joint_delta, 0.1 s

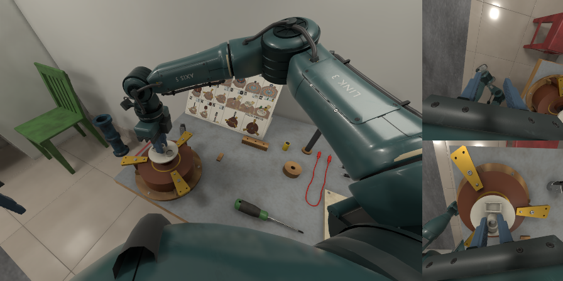R joints 103 7 -110 80 -74 74 9, 478 17 135, 1 0 -100, 86 -51 0, 20. L joints 114 82 -108 129 -84 92 -88, 330 330 182, 1 0 -100, 71 -70 0, 46. Torso joints 401. Base. Head -18 46. Camera 105 -26 510, 66 -22 -72, -32 -95 0

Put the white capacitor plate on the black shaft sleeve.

R487497492497491488500480 L500499500498501500499500 B500500500
